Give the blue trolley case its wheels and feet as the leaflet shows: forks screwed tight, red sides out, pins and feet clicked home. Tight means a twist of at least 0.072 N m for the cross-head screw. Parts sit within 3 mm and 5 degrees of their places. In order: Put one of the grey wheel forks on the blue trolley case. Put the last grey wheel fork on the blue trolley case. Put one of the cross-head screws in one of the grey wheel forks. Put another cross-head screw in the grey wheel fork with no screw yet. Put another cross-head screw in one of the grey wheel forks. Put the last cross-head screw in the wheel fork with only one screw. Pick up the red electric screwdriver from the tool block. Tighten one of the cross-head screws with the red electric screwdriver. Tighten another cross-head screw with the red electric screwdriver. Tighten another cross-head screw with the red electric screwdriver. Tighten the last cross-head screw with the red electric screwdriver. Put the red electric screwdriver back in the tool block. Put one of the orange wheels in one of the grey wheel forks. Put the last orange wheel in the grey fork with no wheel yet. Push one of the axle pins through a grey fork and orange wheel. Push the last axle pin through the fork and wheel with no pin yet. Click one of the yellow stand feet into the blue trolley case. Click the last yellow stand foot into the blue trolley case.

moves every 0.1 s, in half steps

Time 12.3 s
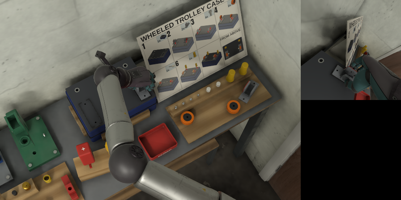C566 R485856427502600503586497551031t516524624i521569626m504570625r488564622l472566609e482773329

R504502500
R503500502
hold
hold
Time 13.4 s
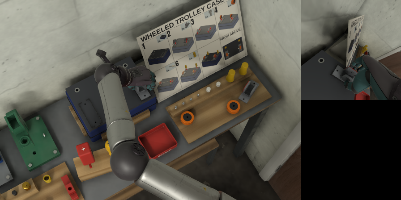C566 R486856428502600501586498551040t515519624i521573626m503574625r488569622l472571609e482773330

Rt500497500m501503500
Ri500501500
hold
hold
R503478499t500497501i500503500m500503500r500504500l500504500
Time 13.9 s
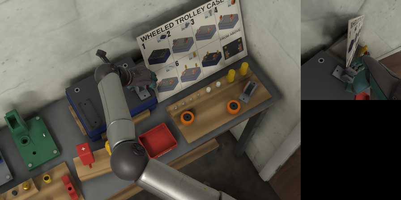C566 R486856428502600501586498551046t515516624i521577626m504577626r488577622l472579609e482773330

R504454497
R512426500500504500500t500498500r500503500
R523412499500510500500e513464493
R554414503500518500500e518464501
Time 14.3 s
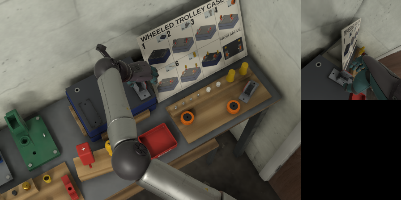C566 R487846428502600501587498549051t515514624i521580626m504580626r488581622l472583609e484768329

R581424502500524500500
R612448506499530502500
R627468507499534502500
R636488508499536502500
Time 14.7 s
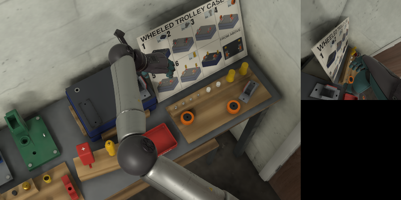C566 R503836429501600501594499534051t515514624i521580626m504580626r488581622l472583609e488762331

R636502508500538500500
R636514508500540500500
R636522508500540500500
R634530507500542500500
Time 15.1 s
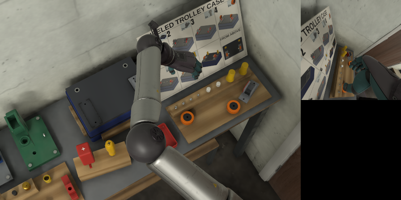C566 R526838430501600500599499511051t515514624i521580626m504580626r488581622l472583609e494762339

R634532507500542500500
R631538507500542500500e540536568
R630542506502542501500e545542571
R627548507502542501500
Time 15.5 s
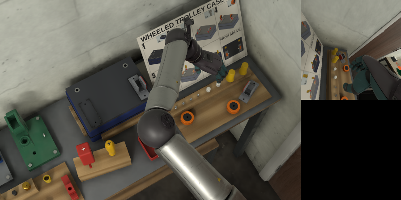C566 R549844432501600500599499486051t515514624i521580626m504580626r488581622l472583609e501767350

R627554507502542501500
R625558506500540500500
R621564506500538500500
R616570506500534500500
